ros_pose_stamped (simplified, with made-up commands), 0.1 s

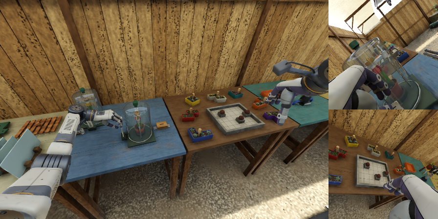R 582 -229 384, 0 0 -100, 100 0 0, 96, tips 15 -12 123, 21 106 124, 4 106 125, -13 107 122, -28 104 102. L 584 444 113, 25 -45 -86, -40 76 -51, 14, tips 15 -32 125, 24 -61 126, 6 -61 126, -10 -41 66, -21 -39 59. Base. Camera 133 25 664, 75 23 -61, 29 -96 0
right_pose: {position: {x: 0.5817, y: -0.2288, z: 0.3841}, orientation: {x: -0.707, y: -0.707, z: 0.000, w: 0.000}}
right_gripper: {position: 0.0960}
right_thumb: {thumb_x: 0.0150, thumb_y: -0.0120, thumb_z: 0.1231}
right_index: {index_x: 0.0211, index_y: 0.1056, index_z: 0.1242}
right_middle: {middle_x: 0.0040, middle_y: 0.1063, middle_z: 0.1253}
right_ring: {ring_x: -0.0125, ring_y: 0.1067, ring_z: 0.1216}
right_little: {little_x: -0.0281, little_y: 0.1044, little_z: 0.1022}
left_pose: {position: {x: 0.5835, y: 0.4438, z: 0.1127}, orientation: {x: -0.232, y: 0.936, z: -0.257, w: 0.068}}
left_gripper: {position: 0.0135}
left_thumb: {thumb_x: 0.0148, thumb_y: -0.0325, thumb_z: 0.1247}
left_index: {index_x: 0.0241, index_y: -0.0608, index_z: 0.1258}
left_middle: {middle_x: 0.0060, middle_y: -0.0613, middle_z: 0.1256}
left_ring: {ring_x: -0.0098, ring_y: -0.0405, ring_z: 0.0655}
left_little: {little_x: -0.0215, little_y: -0.0395, little_z: 0.0593}
base: {forward: 0.0000, left: 0.0000, turn_left: 0.000}

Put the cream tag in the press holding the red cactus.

right_pose: {position: {x: 0.5816, y: -0.2287, z: 0.3839}, orientation: {x: -0.707, y: -0.707, z: 0.000, w: 0.000}}
right_thumb: {thumb_x: 0.0149, thumb_y: -0.0120, thumb_z: 0.1231}
left_pose: {position: {x: 0.5760, y: 0.4462, z: 0.1171}, orientation: {x: -0.232, y: 0.936, z: -0.257, w: 0.068}}
left_gripper: {position: 0.0478}
left_thumb: {thumb_x: 0.0148, thumb_y: -0.0127, thumb_z: 0.1247}
left_index: {index_x: 0.0241, index_y: -0.0811, index_z: 0.1258}
left_middle: {middle_x: 0.0060, middle_y: -0.0811, middle_z: 0.1256}
left_ring: {ring_x: -0.0099, ring_y: -0.0400, ring_z: 0.0658}
left_little: {little_x: -0.0214, little_y: -0.0395, little_z: 0.0593}
